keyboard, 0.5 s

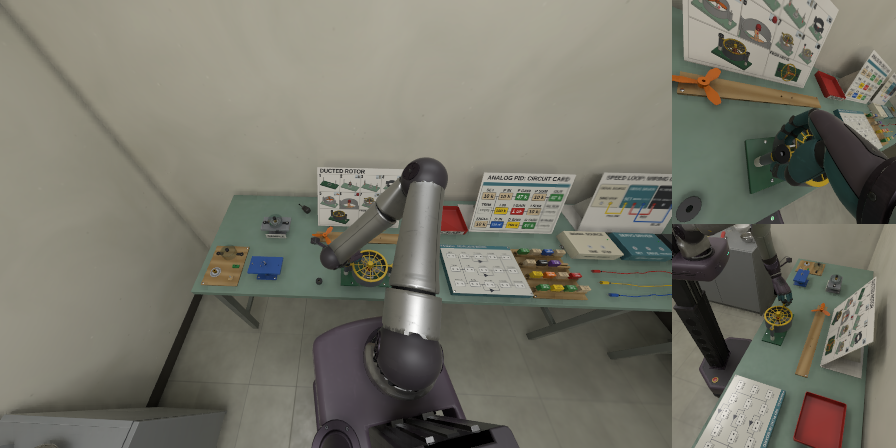R 45 822 448, -1 100 1, 63 0 77, 35, tips 15 21 125, 24 72 126, 7 71 126, -10 40 66, -21 39 60. Base. Head -10 52. Camera 940, 0 79 61, 100 0 0

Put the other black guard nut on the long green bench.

> s1 e61 x1
